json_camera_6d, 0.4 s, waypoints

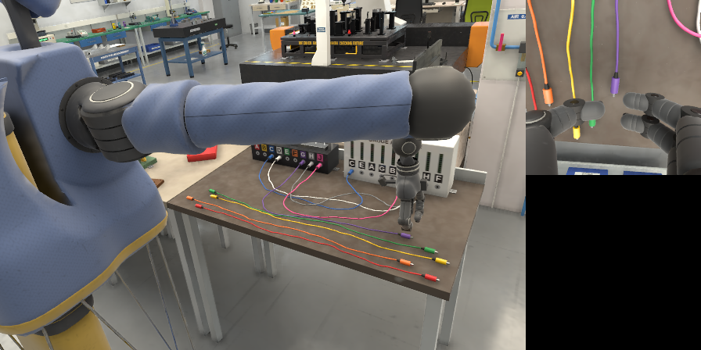R 449 148 1168, 20 89 40, 52 -44 73, 21, tips 0 -22 159, 15 21 160, -15 21 160. Base. Camera 779, -10 -88 -47
{"arm": {"position": [0.449, 0.148, 1.168], "rotation": [-0.828, -0.065, 0.557, 0.524, -0.445, 0.726], "gripper": 0.021, "thumb": [0.000, -0.022, 0.159], "index": [0.015, 0.021, 0.160], "middle": [-0.015, 0.021, 0.160]}, "base": [0.000, 0.000, 0.000]}

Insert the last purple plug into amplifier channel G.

{"arm": {"position": [0.439, 0.179, 1.196], "rotation": [-0.829, -0.063, 0.555, 0.521, -0.444, 0.728], "gripper": 0.016, "thumb": [0.000, -0.019, 0.158], "index": [0.015, 0.019, 0.159], "middle": [-0.015, 0.019, 0.159]}, "base": [0.000, 0.000, 0.001]}
